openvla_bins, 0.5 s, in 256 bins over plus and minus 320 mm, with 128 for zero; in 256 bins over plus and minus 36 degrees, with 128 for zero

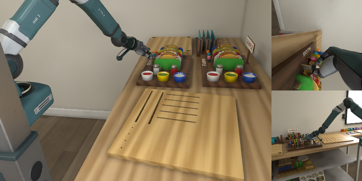R 81 -183 1222, 78 54 31, 6 -55 83, 3, tips 15 36 124, 15 65 125, 7 44 70. Base. Camera 495, -6 -88 -46

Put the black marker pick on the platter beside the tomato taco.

128 131 129 128 127 129 1 128 128 128 128 128 128 128 128 128 128 128 128
